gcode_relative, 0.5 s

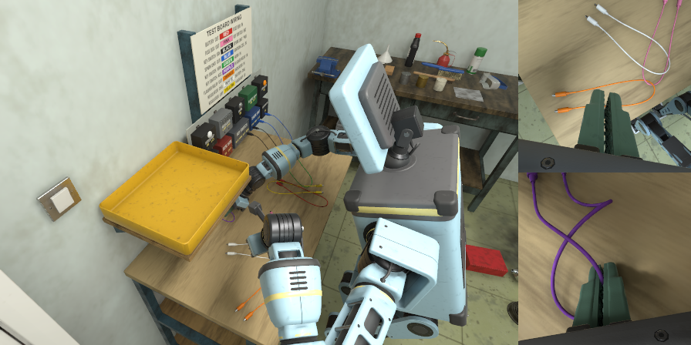R 647 61 16, 43 44 -79, 72 -69 1, 2. L 351 299 276, 34 -28 -90, -64 -77 0, 4. Base. Camera 143 738 981, 34 -67 -66, -89 -46 1

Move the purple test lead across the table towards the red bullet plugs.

T1 G91 G1 X-42.4 Y-56.5 Z13.5 A0.0 B0.1 C-10.9 S0.0
T2 G91 G1 X0.0 Y0.0 Z0.0 A0.0 B0.0 C0.0 S6.8
